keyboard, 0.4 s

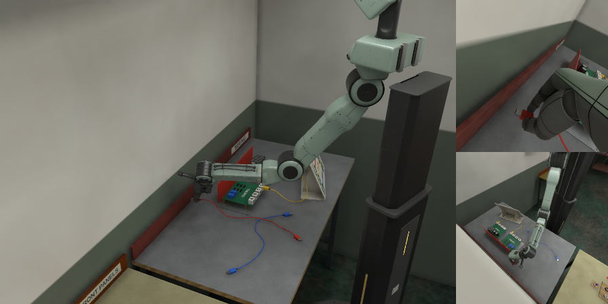R -146 1137 1669, -24 97 6, 25 0 97, 3, tips 19 40 148, 21 72 150, 8 54 75, -13 51 67. Base. Camera 1221, 0 48 88, 100 1 0

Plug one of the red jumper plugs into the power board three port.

> d21 r81 w40 e1 x3
